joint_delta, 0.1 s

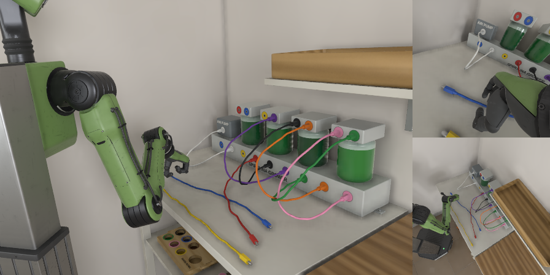R joints -6 18 130 -90 52, 430 -242 30, 13 19 -97, 77 -64 -3, 14, tips 17 27 107, 17 68 108, 7 44 74, -10 40 66. Torso joints 736. Base. Camera -635 -637 508, 93 23 -28, 22 -97 -6

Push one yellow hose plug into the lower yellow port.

R477503528506515501t500500500i500500500m500500500r500500500
